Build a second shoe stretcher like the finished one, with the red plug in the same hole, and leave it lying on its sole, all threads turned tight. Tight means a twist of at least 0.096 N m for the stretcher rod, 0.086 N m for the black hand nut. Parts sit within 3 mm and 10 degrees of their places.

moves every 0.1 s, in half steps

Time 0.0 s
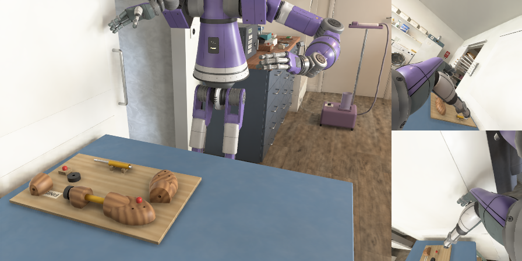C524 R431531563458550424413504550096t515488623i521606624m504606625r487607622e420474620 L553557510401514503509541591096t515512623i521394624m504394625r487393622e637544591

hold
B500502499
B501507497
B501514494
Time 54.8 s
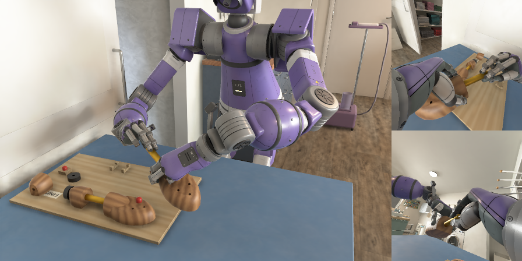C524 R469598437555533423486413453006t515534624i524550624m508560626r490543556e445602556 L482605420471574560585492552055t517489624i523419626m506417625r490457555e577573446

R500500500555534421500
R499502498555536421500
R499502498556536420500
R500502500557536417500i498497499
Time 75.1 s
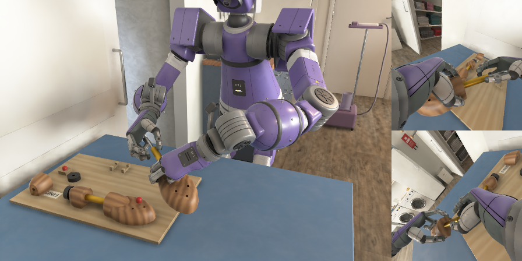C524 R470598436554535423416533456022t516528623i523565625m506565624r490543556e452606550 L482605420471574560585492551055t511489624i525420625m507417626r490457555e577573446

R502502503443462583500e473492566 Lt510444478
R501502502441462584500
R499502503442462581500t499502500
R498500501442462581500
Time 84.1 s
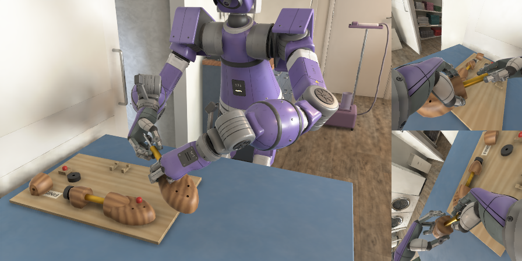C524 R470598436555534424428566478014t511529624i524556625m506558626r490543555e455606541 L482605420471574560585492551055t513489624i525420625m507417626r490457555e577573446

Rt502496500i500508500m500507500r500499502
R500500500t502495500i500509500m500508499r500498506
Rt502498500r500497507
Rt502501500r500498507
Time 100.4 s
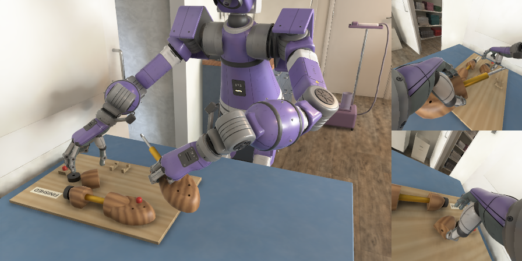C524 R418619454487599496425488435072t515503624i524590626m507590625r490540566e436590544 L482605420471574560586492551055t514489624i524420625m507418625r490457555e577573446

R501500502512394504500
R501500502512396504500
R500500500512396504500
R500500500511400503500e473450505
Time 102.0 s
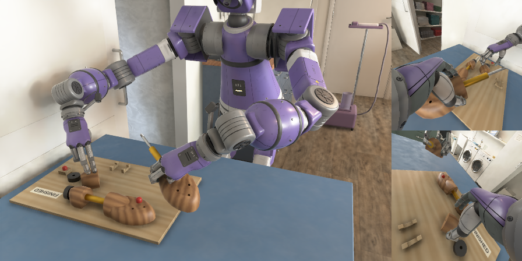C524 R420618456511599504529501404072t515503624i524590626m507590625r490540566e426575546 L482605420471574560586492551055t514489624i524420625m507418625r490457555e577573446

R502522496504502481500t501511500i500495500m500495499r500500498
R502528496504502481500t500503500i500499500m500498500r500500501
R501532497503500486500t500498500m500501500r500500501
R499536498501500494500r500500501
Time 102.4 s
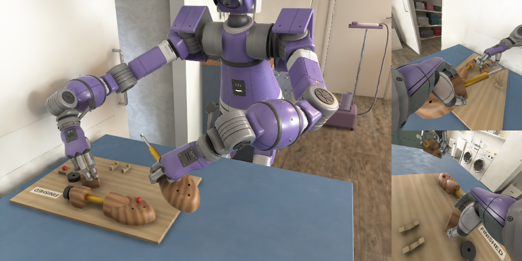C524 R420625455525597507528500404066t515507625i524588626m507588625r490540566e429577541 L482605420471574560585492551055t514489624i524420625m507418625r490457555e577573446

R500534500501500497500t500497500
R500528500
R500518500
R500512500
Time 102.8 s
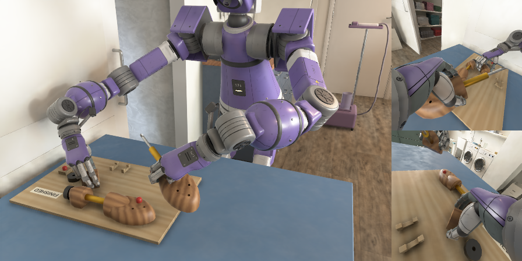C524 R420630455526596508528500404068t515505625i524588626m507589625r490540566e430579539 L482605420471574560585492551055t514489624i524420625m507418625r490457555e577573446

hold
hold
Rt500502500i500498500m500497500
Rt500504500i500496500m500495500
Rt500504500i500496500m500495500
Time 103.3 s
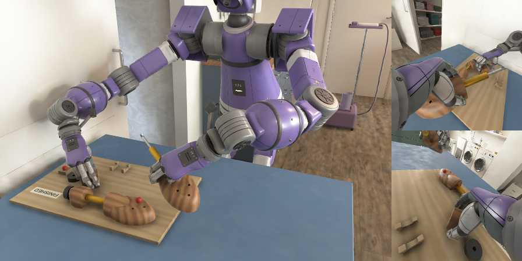C524 R420631455525596508528500404065t515507625i524587626m507586625r490540566e431579539 L482605420471574560585492551055t514489624i524420625m507418625r490457555e577573446

Rt500504500i500496500m500495500
Rt500504500i500495500m500495500
Rt500504500m500495500
Rt500504500i500495500m500495500
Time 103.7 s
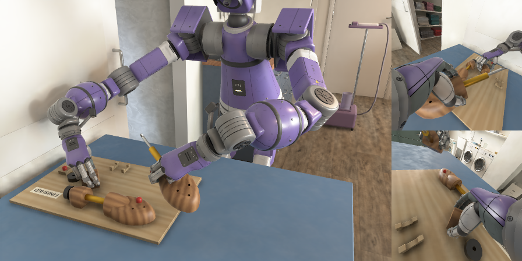C524 R420631455525596508528500404055t515511625i524581626m507581625r490540566e431579539 L482605420471574560585492551055t514489624i524420625m507418625r490457555e577573446

Rt500499500i500495500m500501500
Ri500495500m500501500
Rt500504500i500499500m500497500
Rt501515498i499496499m500492498r500500498
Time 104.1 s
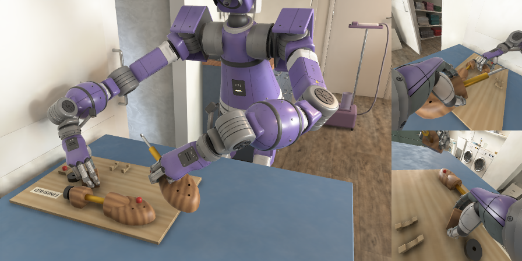C524 R420630455525596508528500404054t515510625i524578626m507580625r490540566e431579539 L482605420471574560586492551055t514489624i524420625m507418625r490457555e577573446

Rt501524497i499492499m499489498r500500497
Rt501525496i499489498m499489497r500500497
Rt501524496i499487498m500487497r500500497
Rr500500497
Rm500487497r500500497
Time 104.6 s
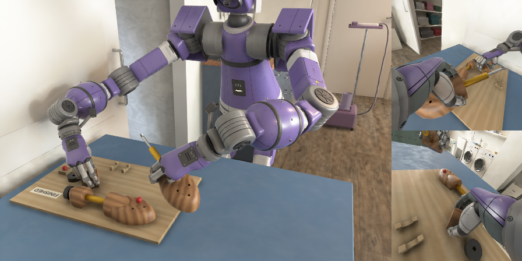C524 R420631455525596508528500404051t515513624i524577625m507579625r490540562e431579539 L482605420471574560586492551055t514489624i524420625m507418625r490457555e577573446

Rt502524496r500500497
R500498500 L502498499499498498500
R500492500r500501497 L511502498496494498500
R500482500 L521504496493488497500
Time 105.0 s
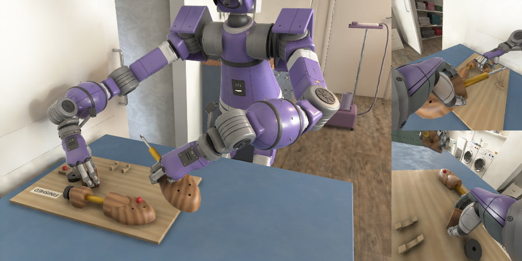C524 R420630455525596508528500404051t515513624i524577625m507578625r490541558e430579539 L482605420470575559584492553055t515489624i524420625m507418625r490457555e579573446

R503472501500504500500 L531508497490480495500
R507466500499508503500r500501499 L536508497489476493500e564492500
R519466500499516506500e483490537 L531508497490480495500
R529464498499524506500 L524504497491484496500
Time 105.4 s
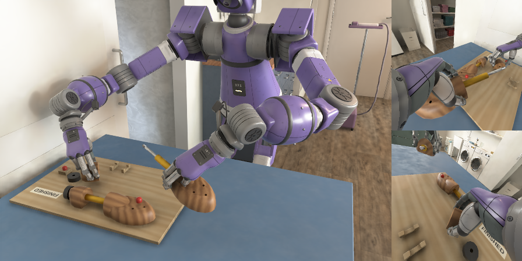C524 R421624454524597506524500403051t515513624i524577625m507578625r490542556e428577544 L489607419466581549576493565055t515489624i524420625m507418625r490457555e590573446

R537464498499532506500r500501499 L514502500
R541466498498536508500 L504500500500498500500
R544466499498536508500 L500498500
R544466499497536507500 L500496500500500500500
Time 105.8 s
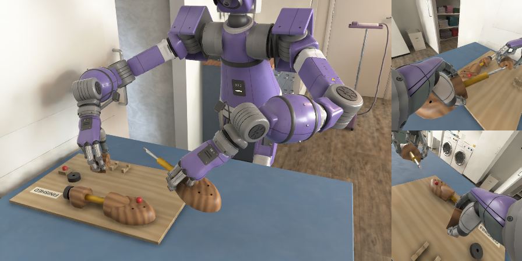C524 R431616454518598499496500400051t515513624i524577625m507578625r490543555e425576552 L491608418464582544572494569055t515489624i524420625m507418625r490457555e593572447

R543466497497536507500
R545464496497536507500
R545464496497536507500
R543466497498536508500
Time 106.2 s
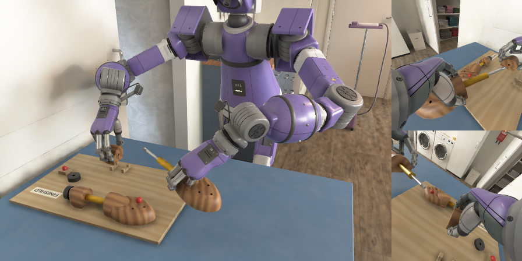C524 R440608453511599493470496405051t515513624i524577625m507578625r490543555e425576552 L491608418464582544572494569055t515489624i524420625m507418625r490457555e593572447

R545466496498538508500
R543466494498538508500
R542468495498536508500
R541472493498532508500
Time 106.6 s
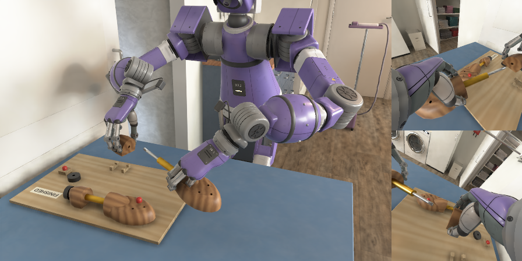C524 R448602452503599489447492415051t515513624i524577625m507578625r490543555e429578543 L491608418464582544572494569055t515489624i524420625m507418625r490457555e593572447

R539480487499524506500
R534490483499514503500
R527498483
R519502486
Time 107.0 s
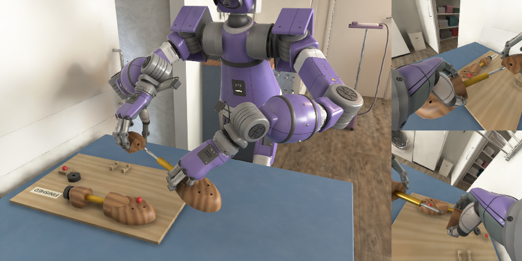C524 R456598449498599488435489425051t515513624i524577625m507578625r490543555e434580533 L491608418464582544572494569055t515489624i524420625m507418625r490457555e593572447

R509504492
R503502498500500500500
hold
hold
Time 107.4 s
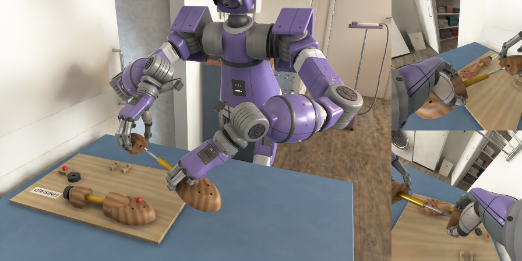C524 R457599448498599488435489425051t515513624i524577625m507578625r490543555e435581531 L491608418464582544572494569055t515489624i524420625m507418625r490457555e593572447

R504500495503500501500
R509500492504502500500
R511502491504502500500
R509502492506502501500
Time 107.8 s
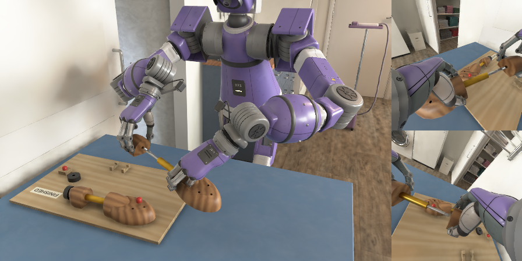C524 R459599446498600491434492425051t515513624i524577625m507578625r490543555e436580528 L491608418464582544572494569055t515489624i524420625m507418625r490457555e593572447

R507500493
R506500494
hold
R502500499
R499500498
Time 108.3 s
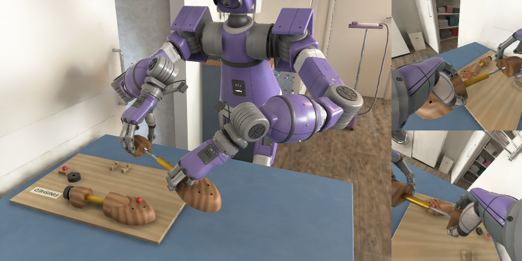C524 R460599445497600492434492425051t515513624i524577625m507578625r490543555e438580526 L491608418464582544572494569055t515489624i524420625m507418625r490457555e593572447

hold
hold
R500498500
R503496501
R504498502
